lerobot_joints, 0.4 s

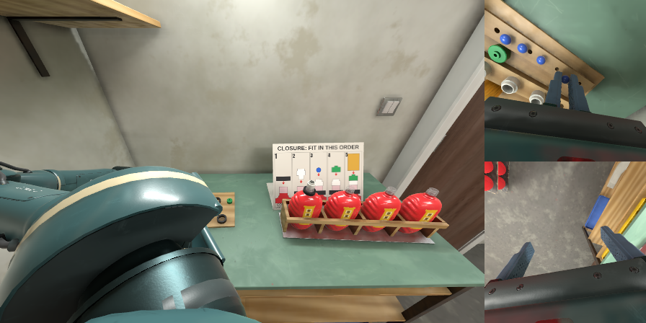R joints -23 125 34 115 -59 83 -140, 377 -298 344, 0 0 -100, 0 100 0, 110. L joints 88 137 -120 88 -88 59 -148, -11 661 46, 0 0 -100, -99 16 0, 13. Torso joints 439. Base. Head 56 32. Camera 79 75 588, 47 70 -54, 83 -56 0
{"right_j1.pos": -22.9, "right_j2.pos": 124.5, "right_j3.pos": 34.5, "right_j4.pos": 115.1, "right_j5.pos": -58.6, "right_j6.pos": 82.9, "right_j7.pos": -139.8, "right_grip.pos": 100, "left_j1.pos": 88.3, "left_j2.pos": 136.5, "left_j3.pos": -120.5, "left_j4.pos": 88.5, "left_j5.pos": -87.6, "left_j6.pos": 58.5, "left_j7.pos": -148.1, "left_grip.pos": 11, "t1.pos": 439.0, "forward.pos": 0.0, "left.pos": 0.0, "turn_left.pos": 0.0, "pan.pos": 56.0, "tilt.pos": 32.5}

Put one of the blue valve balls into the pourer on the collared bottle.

{"right_j1.pos": -23.0, "right_j2.pos": 124.5, "right_j3.pos": 34.5, "right_j4.pos": 115.1, "right_j5.pos": -58.6, "right_j6.pos": 82.9, "right_j7.pos": -139.8, "right_grip.pos": 100, "left_j1.pos": 81.0, "left_j2.pos": 137.9, "left_j3.pos": -109.4, "left_j4.pos": 103.5, "left_j5.pos": -89.1, "left_j6.pos": 63.9, "left_j7.pos": -134.9, "left_grip.pos": 9, "t1.pos": 439.4, "forward.pos": 0.0, "left.pos": -0.1, "turn_left.pos": 0.0, "pan.pos": 55.9, "tilt.pos": 32.5}
